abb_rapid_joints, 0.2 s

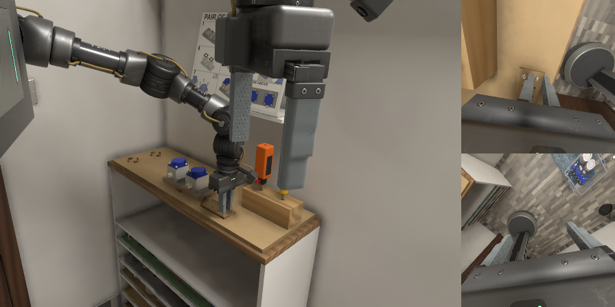R joints -27 136 36 114 -71 35 145, 442 -396 467, 0 0 -100, 0 -100 0, 110. L joints 76 10 -111 51 -63 3 71, 612 184 52, 0 0 -100, -89 -45 0, 18. Torso joints 915. Base. Camera 316 -661 570, 32 88 -35, 95 -32 5
T_ROB_R: MoveAbsJ [-27.4,135.7,36.3,113.9,-71.4,35.5,145.1], vmax, fine, tool0;
T_ROB_R: g_MoveTo 110.0;
T_ROB_L: MoveAbsJ [76.1,10.2,-110.6,50.7,-63.5,3.4,70.9], vmax, fine, tool0;
T_ROB_L: g_MoveTo 17.8;
Set_torso [915.3];
Set_base [0.0,0.0,0.0];

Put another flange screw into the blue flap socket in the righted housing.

T_ROB_R: MoveAbsJ [-27.4,135.7,36.2,113.7,-71.4,35.5,144.8], vmax, fine, tool0;
T_ROB_L: MoveAbsJ [75.8,9.9,-110.8,50.0,-63.2,3.4,70.7], vmax, fine, tool0;
